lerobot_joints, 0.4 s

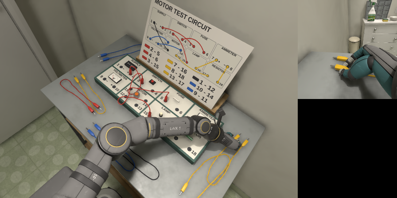R joints -27 95 -71 61 34 26 123, 687 -185 14, 71 -16 -68, -22 -98 0, 2, tips 13 28 104, 14 48 105, 5 37 61. Torso joints 541. Base. Camera 220 -93 744, 42 33 -84, 67 -74 4
{"j1.pos": -26.9, "j2.pos": 94.7, "j3.pos": -71.3, "j4.pos": 61.3, "j5.pos": 33.7, "j6.pos": 26.0, "j7.pos": 123.0, "grip.pos": 2, "thumb_x.pos": 13.3, "thumb_y.pos": 27.9, "thumb_z.pos": 104.1, "index_x.pos": 13.9, "index_y.pos": 47.7, "index_z.pos": 105.0, "middle_x.pos": 5.2, "middle_y.pos": 36.8, "middle_z.pos": 60.7, "t1.pos": 540.9, "forward.pos": 0.0, "left.pos": 0.0, "turn_left.pos": 0.0}

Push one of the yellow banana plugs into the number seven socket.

{"j1.pos": -24.6, "j2.pos": 72.4, "j3.pos": -55.6, "j4.pos": 72.7, "j5.pos": 27.9, "j6.pos": 19.3, "j7.pos": 89.3, "grip.pos": 0, "thumb_x.pos": 14.5, "thumb_y.pos": 38.7, "thumb_z.pos": 100.2, "index_x.pos": 15.4, "index_y.pos": 36.9, "index_z.pos": 100.7, "middle_x.pos": 5.2, "middle_y.pos": 36.8, "middle_z.pos": 57.0, "t1.pos": 541.0, "forward.pos": 0.2, "left.pos": 0.0, "turn_left.pos": 0.0}
